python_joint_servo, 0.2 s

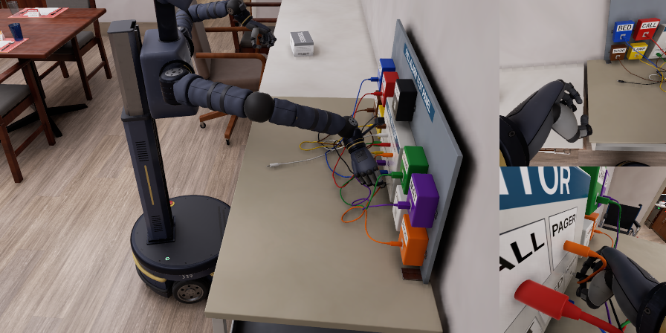R joints 94 43 -122 56 -131 71 -39, 690 -571 53, 45 -28 -85, -21 -96 20, 1, tips 16 35 106, 19 56 110, 6 45 62, -10 43 56, -22 42 51. L joints 104 88 -85 132 90 -60 62, 437 251 224, 4 -50 -87, -100 -7 0, 13, tips 17 -27 107, 17 -67 107, 6 -43 74, -10 -40 66, -21 -39 59. Torso joints 596. Base. Camera 173 -1664 941, 7 82 -57, 99 -12 -4
right.servo_j([1.637, 0.755, -2.134, 0.984, -2.279, 1.244, -0.679])
right.gripper.move(0.001)
right.move_thumb(0.016, 0.035, 0.106)
right.move_index(0.019, 0.056, 0.110)
right.move_middle(0.006, 0.045, 0.062)
right.move_ring(-0.010, 0.043, 0.056)
right.move_little(-0.022, 0.042, 0.051)
left.servo_j([1.823, 1.532, -1.484, 2.300, 1.569, -1.041, 1.088])
left.gripper.move(0.013)
left.move_thumb(0.017, -0.027, 0.107)
left.move_index(0.017, -0.067, 0.107)
left.move_middle(0.006, -0.043, 0.074)
left.move_ring(-0.010, -0.040, 0.066)
left.move_little(-0.021, -0.039, 0.059)
torso.move(0.596)
base.move(0.000, 0.000, 0.000)

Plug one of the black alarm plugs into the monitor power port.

right.servo_j([1.657, 0.789, -2.140, 1.056, -2.295, 1.271, -0.654])
right.gripper.move(0.000)
right.move_thumb(0.019, 0.047, 0.100)
right.move_index(0.021, 0.043, 0.102)
right.move_middle(0.006, 0.044, 0.063)
right.move_ring(-0.010, 0.043, 0.055)
right.move_little(-0.021, 0.042, 0.051)
left.move_little(-0.021, -0.038, 0.059)
base.move(0.000, 0.000, -0.001)
